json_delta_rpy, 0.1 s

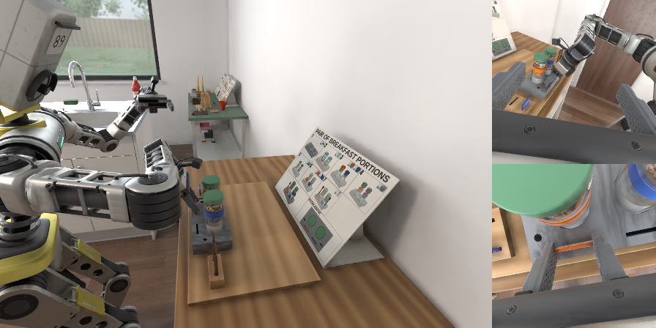R 422 -167 77, 40 -14 -90, -32 -95 0, 43. L 409 183 312, -8 -99 -7, -99 7 8, 110. Base. Camera 226 -802 544, 47 77 -44, 86 -51 2

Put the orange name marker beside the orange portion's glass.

{"right": {"position": {"x": 0.2, "y": 0.4, "z": -3.4}, "grip": 0.28}}
